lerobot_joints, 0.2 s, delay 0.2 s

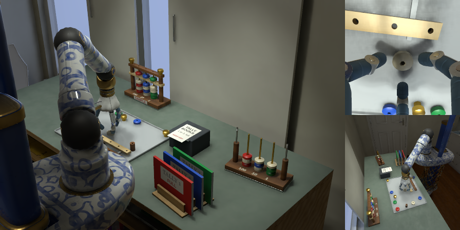R joints -60 59 -25 83 30 45 -43, 447 380 41, 0 0 -100, 38 93 0, 51, tips 0 -33 146, 29 17 147, -29 17 146. Torso joints 570. Base. Camera -578 -988 1029, 62 61 -49, 70 -72 -1
{"j1.pos": -60.2, "j2.pos": 58.6, "j3.pos": -24.8, "j4.pos": 82.5, "j5.pos": 30.4, "j6.pos": 45.3, "j7.pos": -43.5, "grip.pos": 36, "thumb_x.pos": 0.0, "thumb_y.pos": -33.4, "thumb_z.pos": 146.2, "index_x.pos": 28.6, "index_y.pos": 16.7, "index_z.pos": 146.7, "middle_x.pos": -29.1, "middle_y.pos": 17.1, "middle_z.pos": 146.4, "t1.pos": 570.0, "forward.pos": 0.0, "left.pos": 0.0, "turn_left.pos": 0.0}

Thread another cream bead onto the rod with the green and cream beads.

{"j1.pos": -59.4, "j2.pos": 60.9, "j3.pos": -23.6, "j4.pos": 81.9, "j5.pos": 30.9, "j6.pos": 43.4, "j7.pos": -43.8, "grip.pos": 26, "thumb_x.pos": 0.0, "thumb_y.pos": -27.9, "thumb_z.pos": 146.1, "index_x.pos": 21.9, "index_y.pos": 12.5, "index_z.pos": 146.7, "middle_x.pos": -22.8, "middle_y.pos": 13.2, "middle_z.pos": 146.4, "t1.pos": 570.1, "forward.pos": 0.0, "left.pos": 0.2, "turn_left.pos": 0.0}
